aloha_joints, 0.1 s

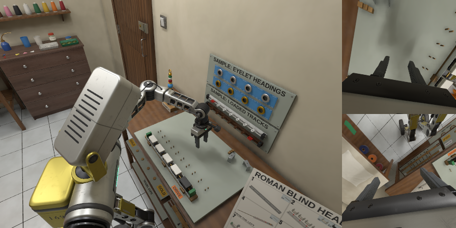R joints 145 74 -102 122 -53 115 -124, 270 -299 315, 0 0 -100, 0 100 0, 110. L joints 103 56 -109 93 -82 76 -20, 487 292 96, 7 -8 -99, -82 -58 -1, 52. Torso joints 355. Base. Camera 259 -367 862, 8 77 -64, 99 -11 -1
[1.793, 0.979, -1.894, 1.625, -1.423, 1.326, -0.344, 0.47, 2.525, 1.283, -1.774, 2.137, -0.927, 2.009, -2.168, 1.00, 0.355, 0.000, 0.000, 0.000]

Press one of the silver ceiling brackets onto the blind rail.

[1.760, 0.803, -1.886, 1.392, -1.369, 1.293, -0.379, 0.48, 2.526, 1.282, -1.773, 2.135, -0.925, 2.010, -2.168, 1.00, 0.354, 0.000, 0.000, 0.000]
